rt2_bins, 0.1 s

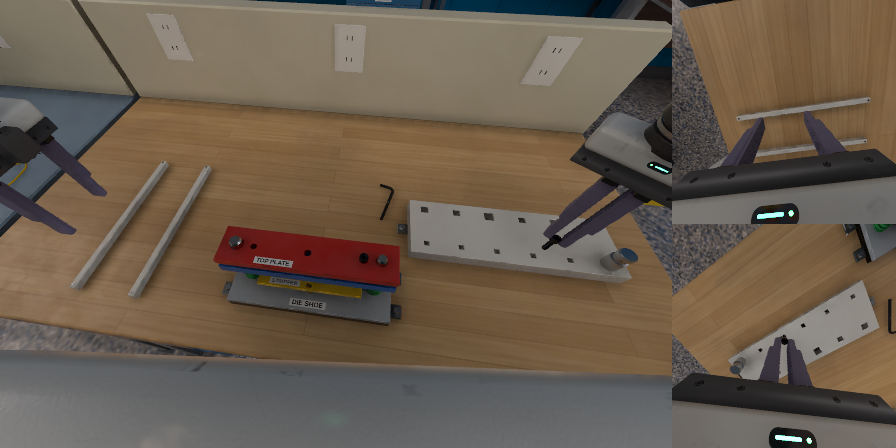R 362 -336 112, 0 -1 -100, 72 70 -1, 12. L 400 461 88, 0 0 -100, 99 -10 0, 73. Camera 141 3 449, 56 2 -83, 4 -100 0

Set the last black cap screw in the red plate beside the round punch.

0 127 149 134 128 128 128 255 128 128 128 128 128 128 110
